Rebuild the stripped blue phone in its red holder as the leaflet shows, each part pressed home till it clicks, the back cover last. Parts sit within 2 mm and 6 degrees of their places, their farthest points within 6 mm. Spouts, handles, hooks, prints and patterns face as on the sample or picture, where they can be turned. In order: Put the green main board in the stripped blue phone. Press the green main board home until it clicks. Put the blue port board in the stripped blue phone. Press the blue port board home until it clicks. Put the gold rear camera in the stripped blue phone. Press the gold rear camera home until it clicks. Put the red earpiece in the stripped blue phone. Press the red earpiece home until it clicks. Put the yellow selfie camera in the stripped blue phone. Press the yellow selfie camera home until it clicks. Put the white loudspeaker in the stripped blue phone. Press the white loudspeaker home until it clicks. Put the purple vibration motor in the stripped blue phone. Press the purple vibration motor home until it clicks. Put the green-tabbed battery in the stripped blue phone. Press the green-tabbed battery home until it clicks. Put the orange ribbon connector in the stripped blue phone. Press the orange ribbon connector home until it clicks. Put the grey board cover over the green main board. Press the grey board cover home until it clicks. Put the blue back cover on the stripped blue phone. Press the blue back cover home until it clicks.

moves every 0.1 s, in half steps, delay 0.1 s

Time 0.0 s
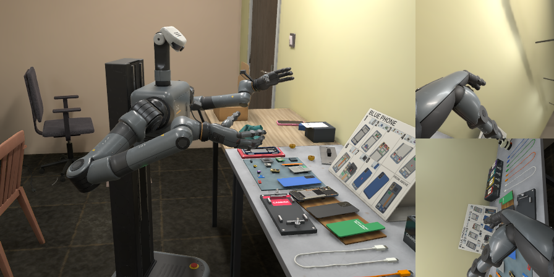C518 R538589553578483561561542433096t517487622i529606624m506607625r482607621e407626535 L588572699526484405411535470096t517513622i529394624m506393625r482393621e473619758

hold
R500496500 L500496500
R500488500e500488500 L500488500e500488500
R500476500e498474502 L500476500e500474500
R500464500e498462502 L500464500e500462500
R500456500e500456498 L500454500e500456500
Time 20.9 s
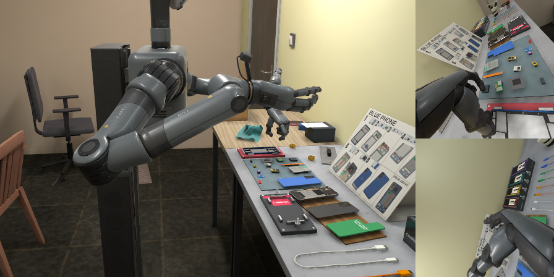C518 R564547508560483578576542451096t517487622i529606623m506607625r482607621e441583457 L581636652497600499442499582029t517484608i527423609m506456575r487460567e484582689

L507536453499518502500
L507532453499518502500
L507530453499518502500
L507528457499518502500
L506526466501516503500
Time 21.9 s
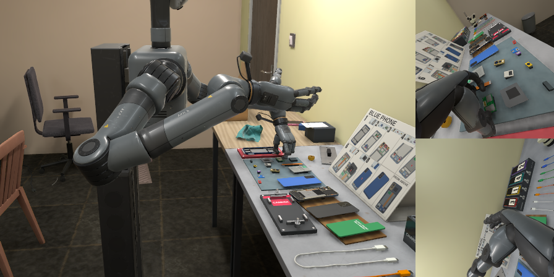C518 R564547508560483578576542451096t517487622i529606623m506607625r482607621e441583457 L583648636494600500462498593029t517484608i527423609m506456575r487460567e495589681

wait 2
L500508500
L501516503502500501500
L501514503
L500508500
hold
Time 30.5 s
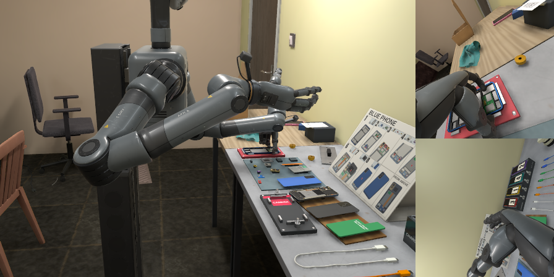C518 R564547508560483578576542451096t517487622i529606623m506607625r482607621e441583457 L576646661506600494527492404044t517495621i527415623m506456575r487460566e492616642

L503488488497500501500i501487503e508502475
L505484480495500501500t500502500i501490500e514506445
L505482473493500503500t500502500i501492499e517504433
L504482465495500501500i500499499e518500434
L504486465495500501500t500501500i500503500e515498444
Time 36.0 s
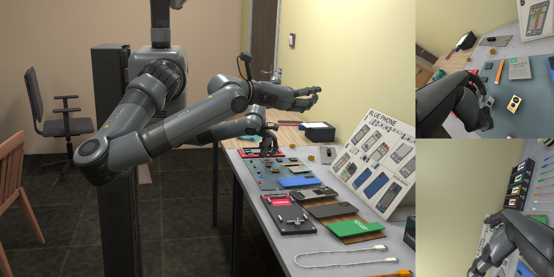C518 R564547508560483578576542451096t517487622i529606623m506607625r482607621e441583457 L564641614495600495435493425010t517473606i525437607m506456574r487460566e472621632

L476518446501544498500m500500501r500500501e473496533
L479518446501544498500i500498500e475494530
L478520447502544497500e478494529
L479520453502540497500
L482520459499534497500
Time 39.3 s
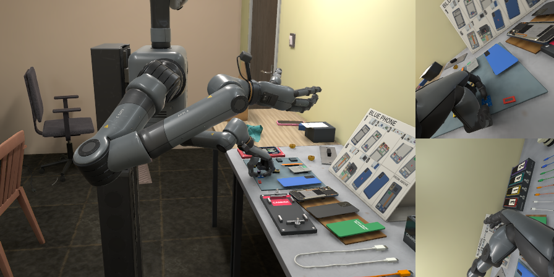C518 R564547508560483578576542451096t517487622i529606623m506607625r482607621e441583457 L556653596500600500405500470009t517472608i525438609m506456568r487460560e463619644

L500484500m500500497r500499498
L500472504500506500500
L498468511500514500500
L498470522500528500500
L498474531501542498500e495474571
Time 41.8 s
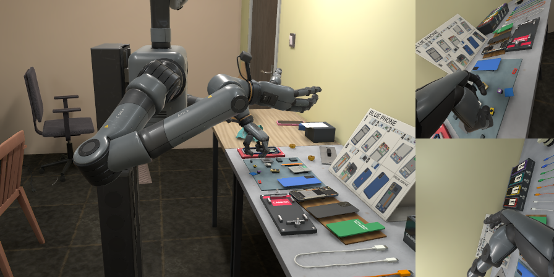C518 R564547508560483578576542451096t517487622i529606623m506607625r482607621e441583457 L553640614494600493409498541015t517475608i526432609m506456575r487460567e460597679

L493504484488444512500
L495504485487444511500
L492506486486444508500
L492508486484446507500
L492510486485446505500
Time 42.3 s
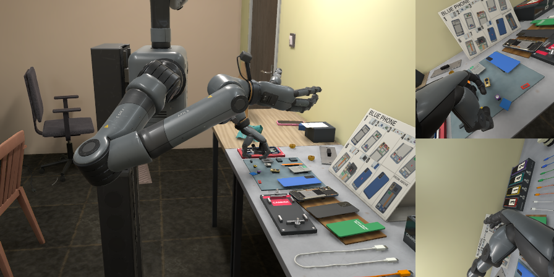C518 R564547508560483578576542451096t517487622i529606623m506607625r482607621e441583457 L551641609493597476401491491016t517476608i526432609m506456575r487460567e453609663

L492512486485444502500
L490516485483444501500
L489520484483446501500e465514435
L490520485484446500500e465510435
L490520485486450496500e465506435
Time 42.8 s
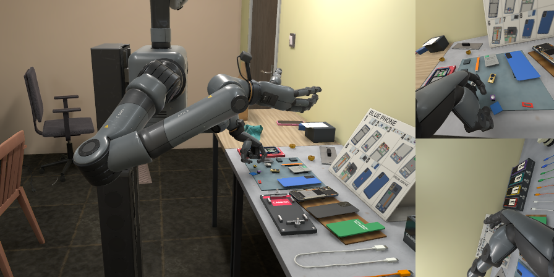C518 R564547508560483578576542451096t517487622i529606623m506607625r482607621e441583457 L549645605508592461419483444016t517476608i526432609m506456575r487460567e443614644

L492520486487456495500e468502441
L493520489490466497500e477498456
L495518492494478499500
L497510498498490499500
hold
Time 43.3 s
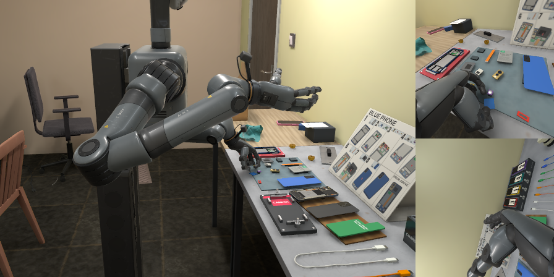C518 R564547508560483578576542451096t517487622i529606623m506607625r482607621e441583457 L548649602524587458440479423016t517476608i526432609m506456575r487460567e438614634

L500500500
hold
hold
L502508501500498500500
L502514501
L500512500
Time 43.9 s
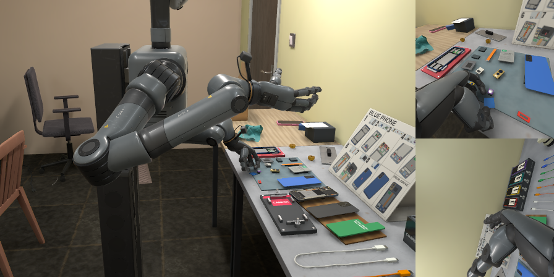C518 R564547508560483578576542451096t517487622i529606623m506607625r482607621e441583457 L548651602524588458441479422016t517476608i526432609m506456575r487460567e438614634

L500508500
L500504500
hold
Lt500497500i500503500
Lt500495500i500505500
hold
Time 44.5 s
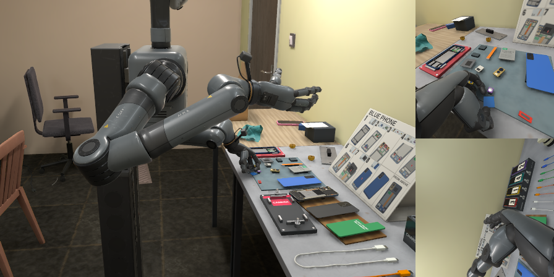C518 R564547508560483578576542451096t517487622i529606623m506607625r482607621e441583457 L548652602524588458441479422014t517475608i526433609m506456575r487460567e437614634

Li500505500
Lt500498500i500505500
Li500505500
Lt500498500i500505500
Lt500497500i500505500
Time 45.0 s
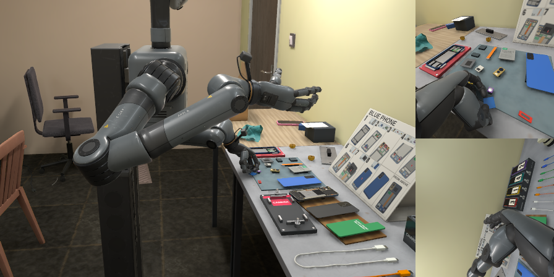C518 R564547508560483578576542451096t517487622i529606623m506607625r482607621e441583457 L548652602524588458441479422005t517470608i525441609m506456575r487460567e437614634

Lt500497500i500505500
Lt500496500i500505500
Lt500496500i500505500
Lt500496500
Lt500496500
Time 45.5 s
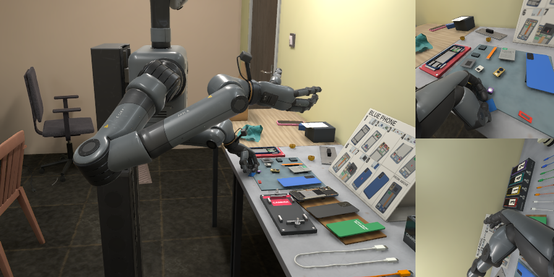C518 R564547508560483578576542451096t517487622i529606623m506607625r482607621e441583457 L548652602524588458441479422000t518465608i524449609m506456575r487460567e437614634

Lt500495500
Lt500495500
Lt500498500
Lt501498498i500503498m500500499r500500499
Lt501496497i500505497m500500497r500500497
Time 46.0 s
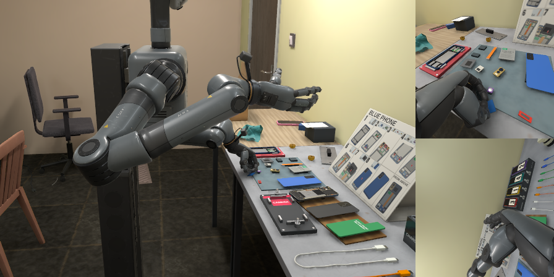C518 R564547508560483578576542451096t517487622i529606623m506607625r482607621e441583457 L548652602524588458441479422000t517461608i524449609m506456575r487460567e437614634

hold
Lm500500497r500500497
Li500503498m500500497r500500497
Lm500500497r500500497
Lt500498499i500502499m500500497r500500497
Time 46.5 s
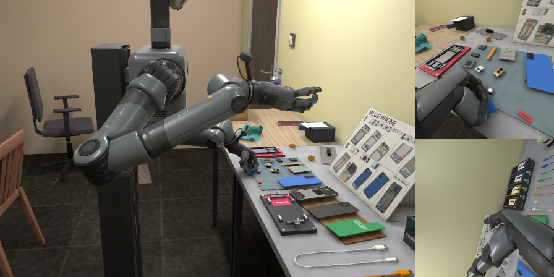C518 R564547508560483578576542451096t517487622i529606623m506607625r482607621e441583457 L548652602524588458441479422000t517461607i524450608m506456570r487459562e437614634

Lm500500497r500499498
L500496500t500499499i500501499m500500499
L500488500r500499500
L500478500500504500500t500501500i500499500m500500501r500500501
L500474500502510501500t500508502i501491501m500500504r500501504
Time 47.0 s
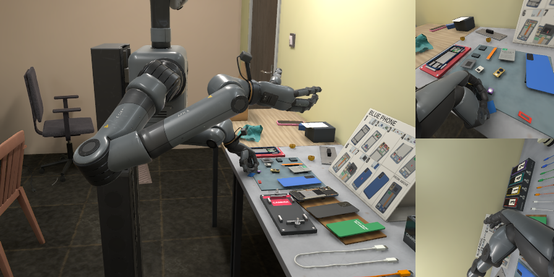C518 R564547508560483578576542451096t517487622i529606623m506607625r482607621e441583457 L548650602524588458441479422000t517461607i524450608m506456568r487458560e438614634

L502474501505522503500t500513501i501483501m500500506r500501505
L504478500510534503500t500514501i501484500r500501505
L504482500512546503500m500500503
L504486500514554504500t500504500r500500502e539498567
L505488499517560503500m500500501e545494573
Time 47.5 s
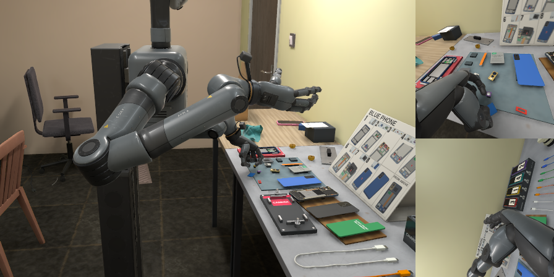C518 R564547508560483578576542451096t517487622i529606623m506607625r482607621e441583457 L548645602510591460420483442016t517476608i526432609m506456574r487460566e444614645

L505492499518560501500t501500499i500499500e545488569
L504494498516558500500e541484564
L504496498515560498500
L502498497515560495500
L502498497514558492500
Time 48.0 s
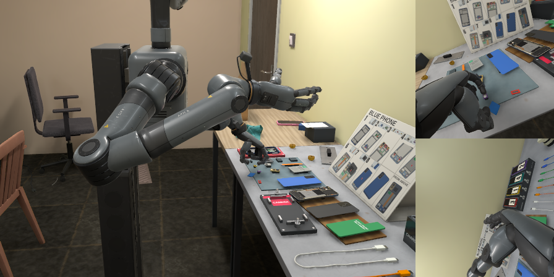C518 R564547508560483578576542451096t517487622i529606623m506607625r482607621e441583457 L549643602491597476401489492016t518476608i526431609m506456575r487460567e456609663

L502498497514558492500
L500498496512560491500
L499498497512560488500
L499498497510558487500
L499500497507554488500
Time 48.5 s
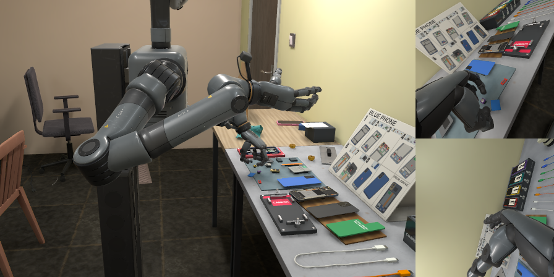C518 R564547508560483578576542451096t517487622i529606623m506607625r482607621e441583457 L549643601492599494411495546016t518476608i526431609m506456575r487460567e466600677

L500500500507548488500
L500500500503538490500
L500498500501524494500
L500500500501512498500
hold
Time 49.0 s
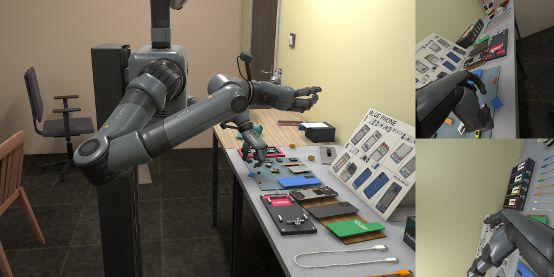C518 R564547508560483578576542451096t517487622i529606623m506607625r482607621e441583457 L549643601499600500432500574016t518476608i526431609m506456575r487460567e471593683

hold
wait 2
L500504500
L498510499
L498514499495496501500
L500514500488488504500
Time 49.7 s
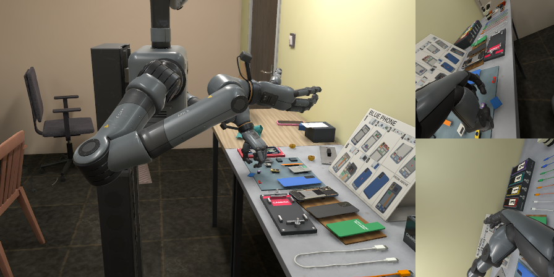C518 R564547508560483578576542451096t517487622i529606623m506607625r482607621e441583457 L549645601499600500433500574016t518476608i526431609m506456575r487460567e470594682

L498516499477476507500
L497520498469468509500
L497518498473472507500
L498516499484482504500
L499510497492492502500
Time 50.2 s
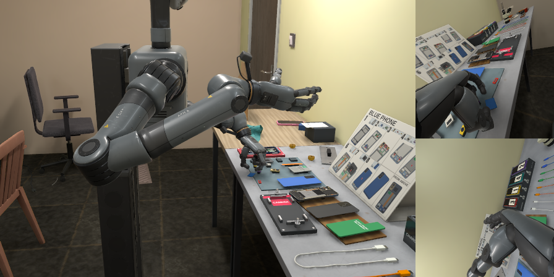C518 R564547508560483578576542451096t517487622i529606623m506607625r482607621e441583457 L548649600495597477418509556016t518476607i526431609m506456575r487460567e460597679

hold
L500500500
hold
hold
L500508500499500497500
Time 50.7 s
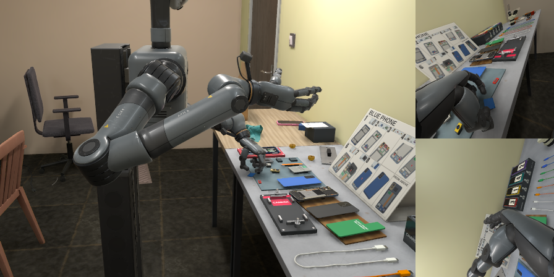C518 R564547508560483578576542451096t517487622i529606623m506607625r482607621e441583457 L548650600495597475417509555016t518476607i526431609m506456575r487460567e459598678

L499516502498500496500
L499514502
L500508500
hold
L500502500
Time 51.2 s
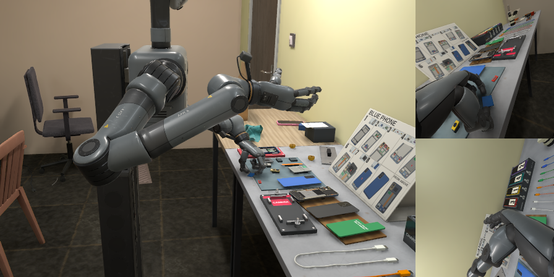C518 R564547508560483578576542451096t517487622i529606623m506607625r482607621e441583457 L548653600496597474417511554016t518476607i526431609m506456575r487460567e458598678

Lt500497500i500503500
Lt500495500i500505500
hold
Li500505500
Li500505500
Lt500503500i500501500
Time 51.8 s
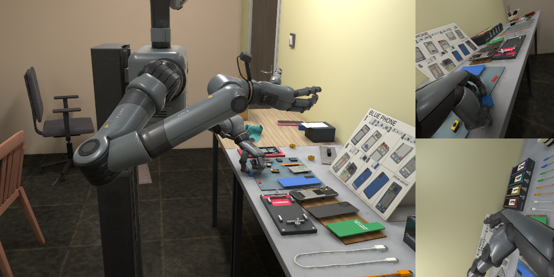C518 R564547508560483578576542451096t517487622i529606623m506607625r482607621e441583457 L548653600496597474417511554010t517472608i525437609m506456575r487460567e458598678

Lt500500499i500502499m500500499r500500499
Lt500498498i500502498m500500497r500500497
Lt500496499i500504499
Lm500500497r500500497
Li500505498m500500497r500500497
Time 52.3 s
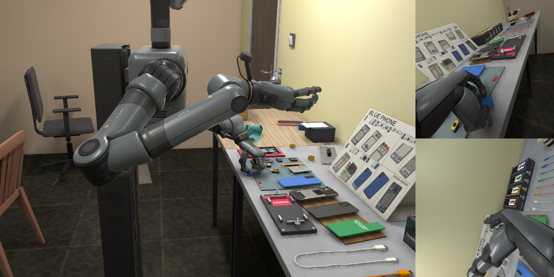C518 R564547508560483578576542451096t517487622i529606623m506607625r482607621e441583457 L548653600496597474417511554010t517473608i525437609m506456572r487460564e458598678

Lm500500497r500500497
Lm500500497r500500497
L500500500
L500492500m500500497r500499498
L500482500501500498500
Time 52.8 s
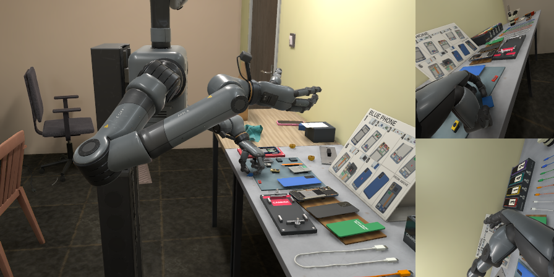C518 R564547508560483578576542451096t517487622i529606623m506607625r482607621e441583457 L548652600496597474417511554010t517473608i525438609m506456567r487459560e458598678

L502474497505502496500
L504468493511506490500m500500499r500499499
L507468488520510482500
L510472483530514474500
L513476478538518464500
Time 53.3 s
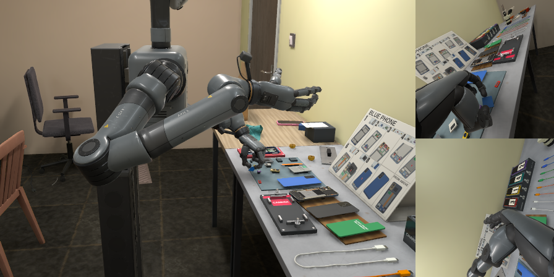C518 R564547508560483578576542451096t517487622i529606623m506607625r482607621e441583457 L550644598508599489423514562010t517473608i525438609m506456565r487458558e460599677

L514480476542520457500
L514486476539522454500
L516492477538522453500
L515496479535520449500
L516500481532520447500
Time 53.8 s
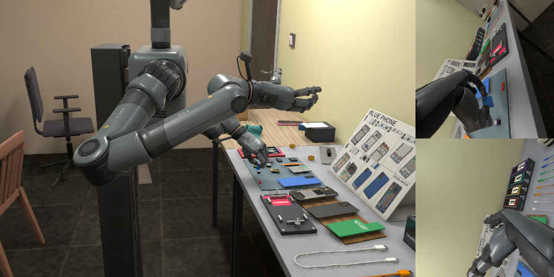C518 R564547508560483578576542451096t517487622i529606623m506607625r482607621e441583457 L556640593550585517444517581010t517473608i525438609m506456565r487458558e459606670

L514506480530522446500
L513508482527520446500
L510508487517516459500
L508506491509512473500
L509504493506508478500e456514448
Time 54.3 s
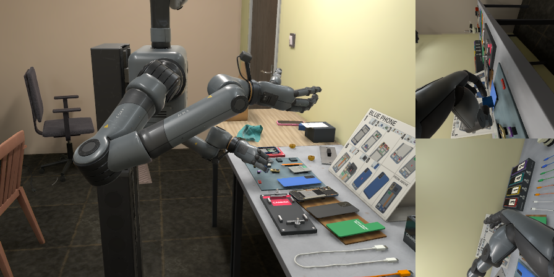C518 R564547508560483578576542451096t517487622i529606623m506607625r482607621e441583457 L560641589582553521465519592010t517473608i525438609m506456565r487458558e449609660

L508506495508508479500e439516419
L502512492509510482500e421514374
L502512492508510479500e418504325
L510514492510512468500t502496498e443490310
L514512492510512460500e483488353
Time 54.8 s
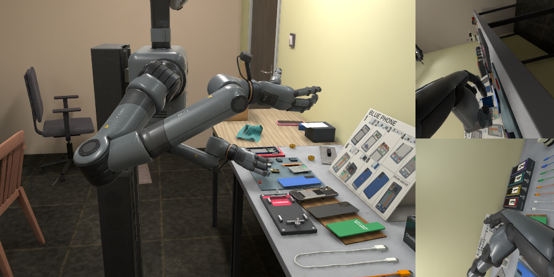C518 R564546508560483578576542451096t517487622i529606623m506607625r482607621e441583457 L562643587593532516478518596010t517473608i525438609m506456565r487458558e431611624

L511514493507508469500e506496424
L507512497504506481500e511504474
L503506499e507502492
L500500500499500497500e503500499
Le502500501
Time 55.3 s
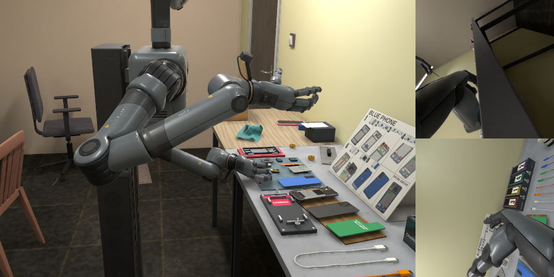C518 R564547509560483578576542451096t517487622i529606623m506607625r482607621e441583457 L564645586598516512485517597010t518473608i525438609m506456565r487458558e433611613

hold
hold
hold
hold
L500500500
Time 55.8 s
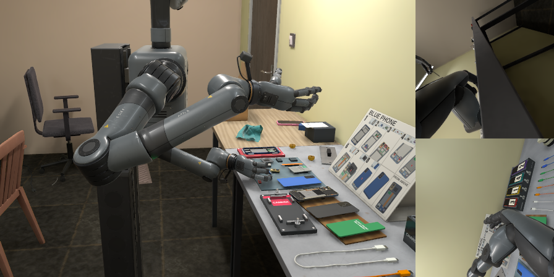C518 R564547508560483578576542451096t517487622i529606623m506607625r482607621e441583457 L564645585598516512485517597010t518473608i525438609m506456565r487458558e433611613

L500502500
L500508500
L500512500e504504505
L500512500e503504511
L500510500e503504511
L498504499e500502507
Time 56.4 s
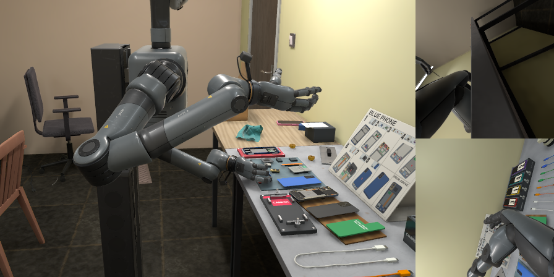C518 R564547508560483578576542451096t517487622i529606623m506607625r482607621e441583457 L564647585598516512485517597010t518473608i525438609m506456565r487458558e433612615

L496502500t501498499i500503499e498500508
L496502500t500499500i500501500e497500510
L497502501t500501500i500499500
Lt500502500i500498500
Lt500503500i500497500
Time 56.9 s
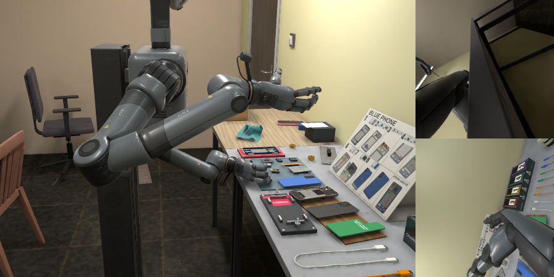C518 R564547508560483578576542451096t517487622i529606623m506607625r482607621e441583457 L563648585598516512485517597010t517473608i525437609m506456565r487458558e433612616

Lt500505500i501493500m500501504r500501503
Lt500503500m500500506r500501505
Li500496500m500500506r500502506
L500496500m500500505r500501505e500500512
L500490500
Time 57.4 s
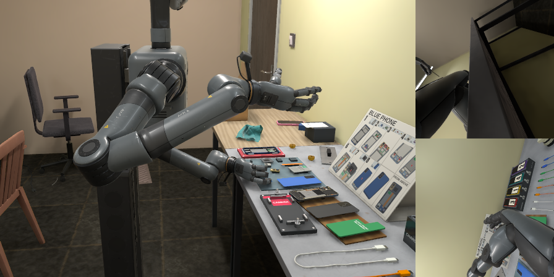C518 R564547508560483578576542451096t517487622i529606623m506607625r482607621e441583457 L563648585598516512485517597018t517477608i526430609m506456572r487460564e433612617

L498484499m500500502r500500502
L500480500
L500476500501500503500m500500501
L500476500500502507500
L500480500498502515500
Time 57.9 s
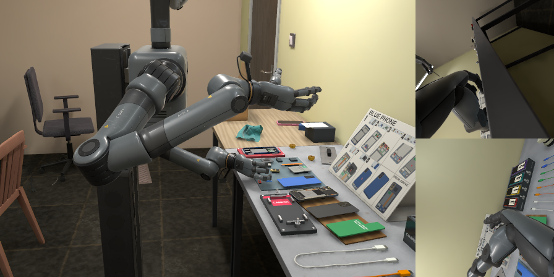C518 R564547508560483578576542451096t517487622i529606623m506607625r482607621e441583457 L563643585598518512485517597018t517477608i526430609m506456574r487460566e432612622

L502482501496500530500
L503482502493500543500
L505486503492498553500e613492686
L506492506492498560500e639474662
L502500504493500563500
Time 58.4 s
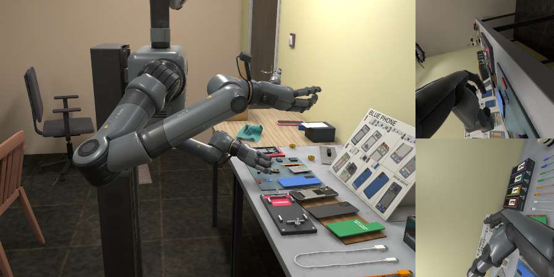C518 R564547508560483578576542451096t517487622i529606623m506607625r482607621e441583457 L563640585585552510479516596018t517477608i526430609m506457575r487460566e454610661

L502500501493500563500
L503502499493500563500
L503504502493502563500
L505506503493502563500
L508508502493500563500e589466511
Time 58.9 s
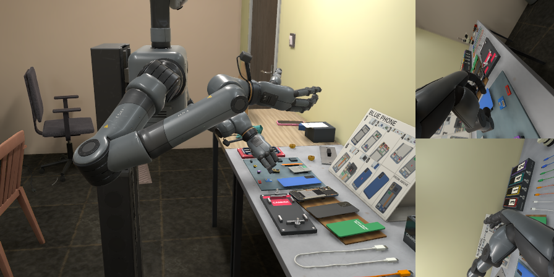C518 R564547508560483578576542451096t517487622i529606623m506607625r482607621e441583457 L563642586542590505472507596018t517477608i526430609m506457575r487460566e485598676

L507512500492500556500
L504514498493500547500
L503512499495500532500
L500510500496500519500
L500506500
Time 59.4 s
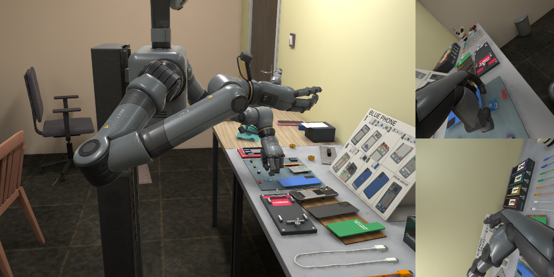C518 R564547508560483578576542451096t517487622i529606623m506607625r482607621e441583457 L563646586502600501471500596018t517477608i526430609m506457575r487460566e498595675

L500502500500500504500
hold
hold
hold
L500504500t500499500i500501500
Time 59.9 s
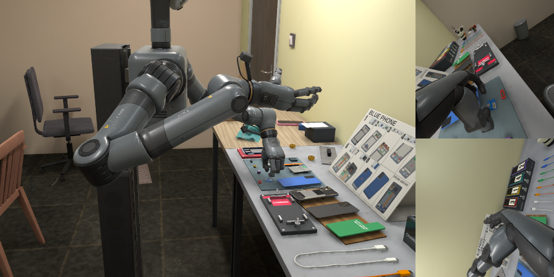C518 R564547508560483578576542451096t517487622i529606623m506607625r482607621e441583457 L563646586499600500471499596018t517477608i526430609m506457575r487460566e499595675

L500508500501504498500
L501512498501510498500
L501512498501514498500
L500512500503510499500
L500512500502506501500
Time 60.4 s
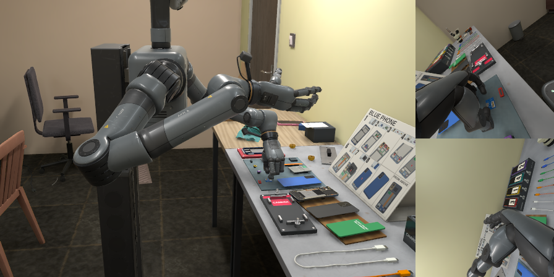C518 R564547508560483578576542451096t517487622i529606623m506607625r482607621e441583457 L563649586500600502479498598017t517477608i526431609m506457575r487460566e500594674

hold
hold
hold
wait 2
L499506502
L501510503498502499500
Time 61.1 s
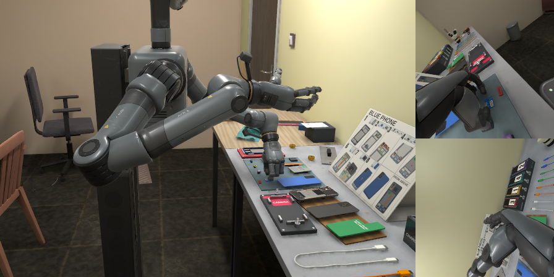C518 R564547508560483578576542451096t517487622i529606623m506607625r482607621e441583457 L563650586500600502480498598016t517477608i526431609m506457575r487460566e500594674

L500512500
L500510500
L500510500
L500508500
hold
